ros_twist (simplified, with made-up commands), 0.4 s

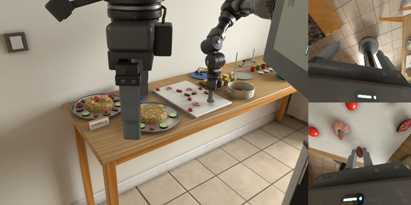R 236 -464 40, 0 0 -100, -30 -95 1, 19. L 514 369 441, 0 0 -100, 0 -100 0, 110. Camera 477 669 604, 4 -89 -46, -100 -5 1

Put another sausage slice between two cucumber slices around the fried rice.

right_twist: {linear: {x: 0.123, y: 0.112, z: 0.078}, angular: {x: 0.01, y: -0.01, z: -0.07}}
right_gripper: {position: 0.017}
left_twist: {linear: {x: 0.000, y: 0.000, z: 0.000}, angular: {x: 0.00, y: 0.00, z: 0.00}}
left_gripper: {position: 0.110}
